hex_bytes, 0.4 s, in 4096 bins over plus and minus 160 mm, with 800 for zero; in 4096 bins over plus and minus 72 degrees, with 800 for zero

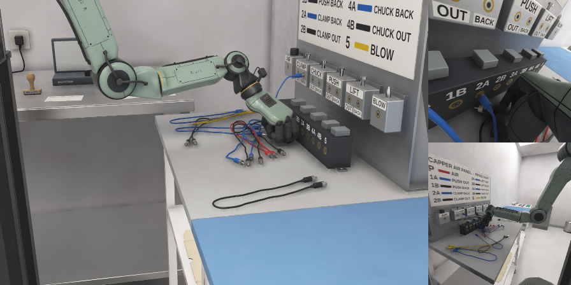R 194 480 1426, 18 97 17, 69 0 -73, 0, tips 23 46 127, 25 64 130, 8 52 84, -14 48 74. Base. Camera 477, 0 32 95, 100 1 0

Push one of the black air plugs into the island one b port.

7B48297C57FA803813FEC8058117F98087F47F88018017D280080D7DE800800800
